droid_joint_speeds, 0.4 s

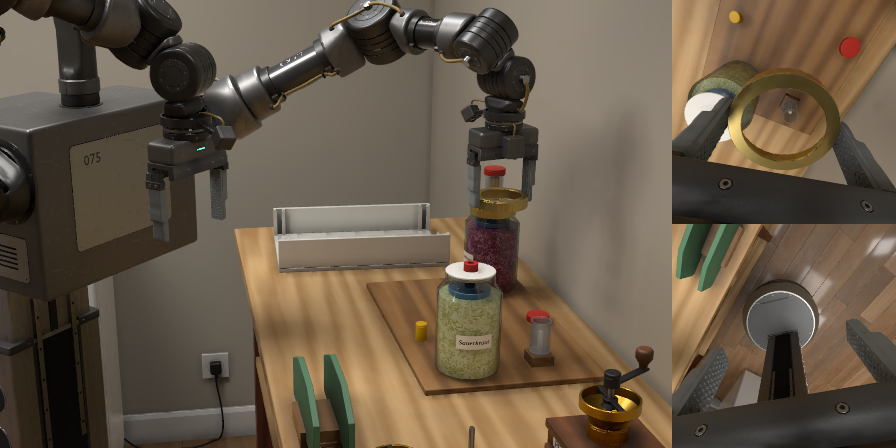R joints 153 15 -119 124 -46 45 -159, 371 -110 347, 0 0 -100, 0 -100 0, 110. L joints 127 30 -135 63 -83 38 77, 602 424 289, 0 1 -100, 59 81 1, 91. Torso joints 750. Base. Camera 1270 -1118 764, -52 80 -30, 84 55 0

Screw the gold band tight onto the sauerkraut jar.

[-0.01, 0.01, 0.00, 0.01, 0.00, -0.01, 0.00, 0.00, -0.08, -0.12, 0.18, 0.56, 0.33, -0.16, 2.38, 0.26, 0.004, 0.000, 0.000, 0.000]
